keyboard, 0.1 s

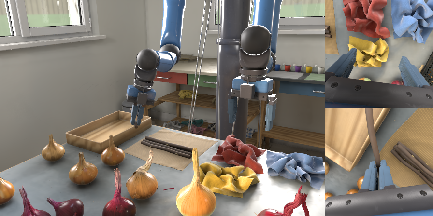R -108 355 950, -24 97 -4, 95 25 19, 10. L 235 289 739, 0 100 0, 80 0 -60, 94. Base. Camera 452, -1 31 95, 100 3 0

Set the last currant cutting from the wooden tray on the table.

R> d13 f1 s7 q3 x3
